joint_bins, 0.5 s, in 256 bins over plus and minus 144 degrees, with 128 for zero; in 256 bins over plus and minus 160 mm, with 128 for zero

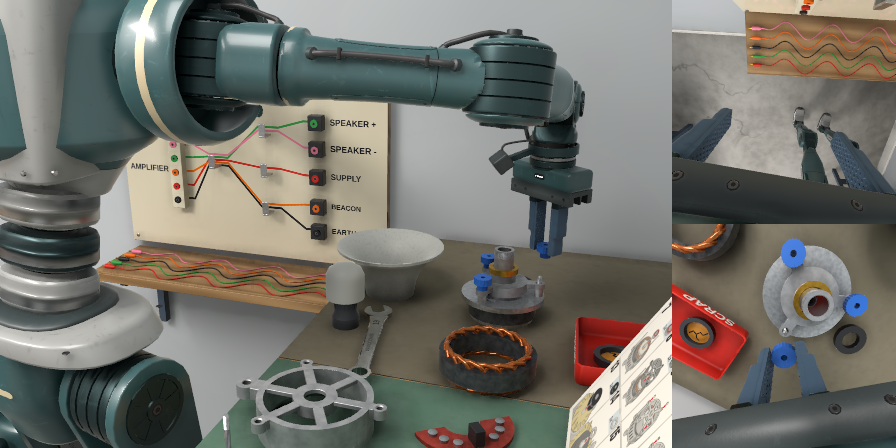R joints 79 72 -91 80 -91 78 -144, 458 -496 123, 0 0 -100, 47 88 0, 25. L joints 72 -23 59 101 103 115 110, 442 372 251, 0 0 -100, 0 -100 0, 110. Torso joints 499. Base. Camera -543 -737 481, 81 49 -31, 51 -86 -2

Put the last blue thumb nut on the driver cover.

127 128 128 129 127 128 123 44 128 128 128 128 128 128 128 255 128 128 128 128
